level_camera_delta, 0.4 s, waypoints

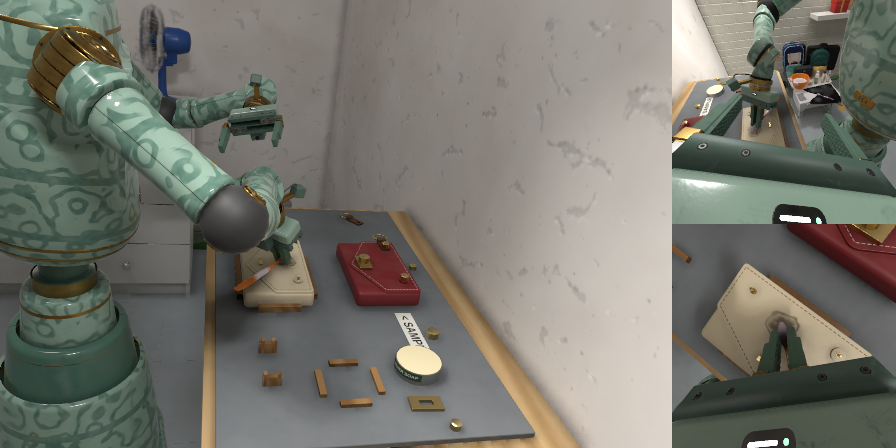R -48 564 1043, 24 87 43, 87 0 -50, 11. L -151 366 1180, 0 31 -95, -96 26 8, 110. Base. Camera 1396, 5 41 91, 99 -12 0

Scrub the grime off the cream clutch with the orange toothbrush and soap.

R515502504499500500489 L501500500 B500500500
